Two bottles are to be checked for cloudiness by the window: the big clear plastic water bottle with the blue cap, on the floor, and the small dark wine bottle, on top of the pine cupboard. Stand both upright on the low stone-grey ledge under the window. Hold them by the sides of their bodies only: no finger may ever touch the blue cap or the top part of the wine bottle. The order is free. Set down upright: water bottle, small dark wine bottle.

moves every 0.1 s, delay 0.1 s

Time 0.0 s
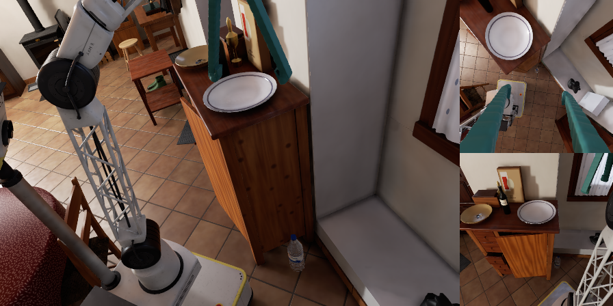C540 R493606452501600500590499457190e384567427

hold
R499501504
R498501509501498500496
R496502518503496499500
R495503528504495499495
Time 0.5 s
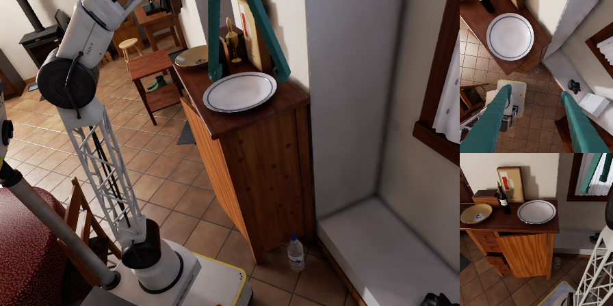C540 R492606455501600501591500458186e384567427

R493505539505494498500
R492507548507492498495
R488506551508492497500
R489506552508492497495
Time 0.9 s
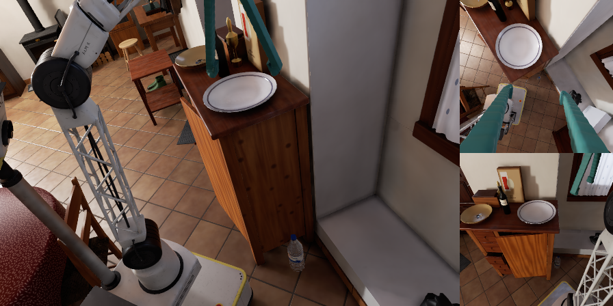C540 R489609473503600508595500468177e380566428

R488506552509492498500
R490508553510492499495
R489507553510493498500
R488507552510494498495
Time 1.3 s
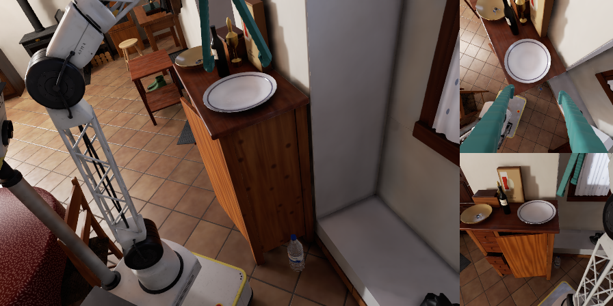C540 R484612495504598518598500479167e375566428

R487506552510494499500
R488507552510494499496
R488508553510495499500
R487507552510496499495
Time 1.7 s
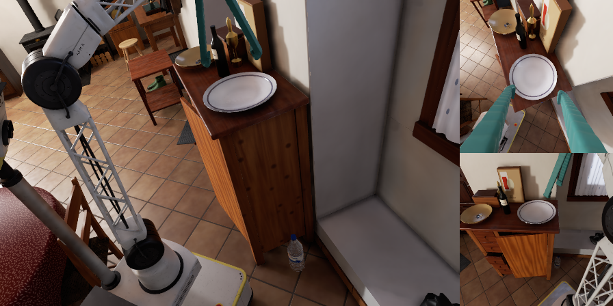C540 R479615515504596528599500486159e371565428

R488508552510496499500
R487507552510496499494
R487507552510497500500
R486508551510498500495
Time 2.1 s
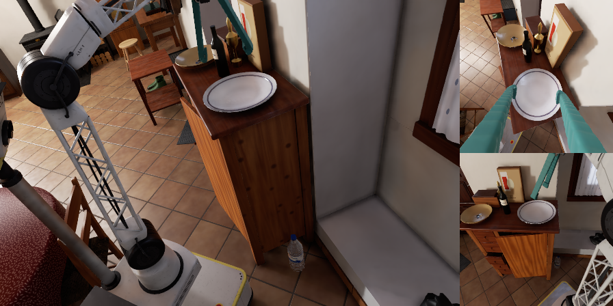C540 R473618537504592539600499492150e369565428

R486508551511498500500
R486507551511499499495
R486508551510500499500
R484508552510500500494
